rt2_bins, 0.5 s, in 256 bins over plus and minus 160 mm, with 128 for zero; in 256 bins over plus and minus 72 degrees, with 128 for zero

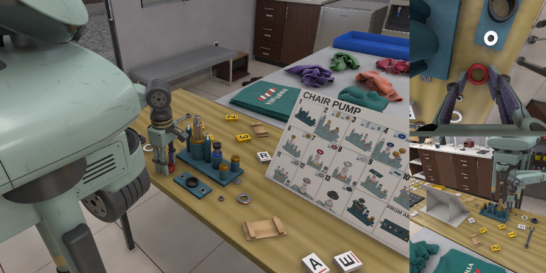R 475 167 20, 0 0 -100, -96 -29 0, 44. Base. Camera 52 -452 598, 58 61 -54, 71 -70 -2

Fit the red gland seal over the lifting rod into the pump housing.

0 129 128 149 128 128 129 163 128 128 128
